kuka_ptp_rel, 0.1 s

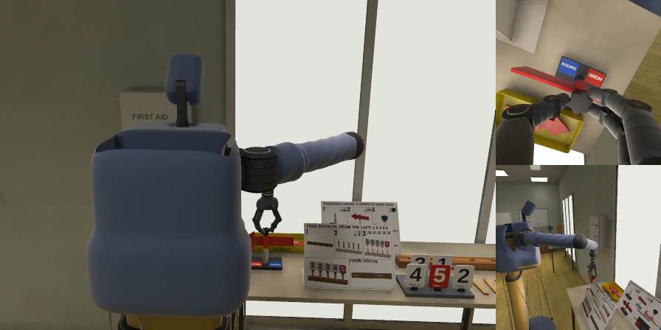R joints 92 45 -108 104 -73 -3 40, 730 -277 200, 0 0 -100, -32 95 0, 29, tips 0 -26 176, 15 25 177, -15 26 178. Torso joints 843. Base. Camera -1218 -273 1040, 97 5 -25, 5 -100 1

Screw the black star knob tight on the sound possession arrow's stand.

PTP_REL {A1 -0.21, A2 0.25, A3 0.30, A4 0.21, A5 0.02, A6 -0.16, A7 10.56}
GRIP(14.1)
